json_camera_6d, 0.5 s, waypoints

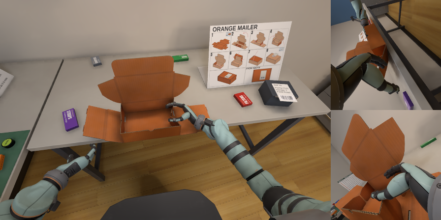R 18 14 629, -99 13 -7, -15 -84 51, 56, tips 19 6 105, 18 74 106, 7 74 105. L -306 155 552, -38 -31 87, -89 38 -25, 62, tips 13 -2 105, 18 -76 105, 4 -77 105. Base. Head -8 49. Camera 586, 1 -60 -80
{"right": {"position": [0.018, 0.014, 0.629], "rotation": [-0.012, -0.518, -0.855, -0.150, -0.845, 0.514], "gripper": 0.056, "thumb": [0.019, 0.006, 0.105], "index": [0.018, 0.074, 0.106], "middle": [0.007, 0.074, 0.105]}, "left": {"position": [-0.306, 0.155, 0.552], "rotation": [0.251, 0.872, 0.420, -0.892, 0.377, -0.249], "gripper": 0.062, "thumb": [0.013, -0.002, 0.105], "index": [0.018, -0.076, 0.105], "middle": [0.004, -0.077, 0.105]}, "base": [0.000, 0.000, 0.000], "head": [-0.148, 0.847]}

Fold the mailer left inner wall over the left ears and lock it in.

{"right": {"position": [0.017, 0.018, 0.635], "rotation": [0.000, -0.534, -0.845, -0.151, -0.836, 0.528], "gripper": 0.059, "thumb": [0.013, 0.004, 0.105], "index": [0.018, 0.075, 0.106], "middle": [0.003, 0.075, 0.105]}, "left": {"position": [-0.310, 0.120, 0.579], "rotation": [0.235, 0.857, 0.460, -0.904, 0.366, -0.221], "gripper": 0.062, "thumb": [0.013, -0.002, 0.104], "index": [0.017, -0.077, 0.105], "middle": [0.004, -0.077, 0.105]}, "base": [0.000, 0.000, 0.000], "head": [-0.148, 0.847]}
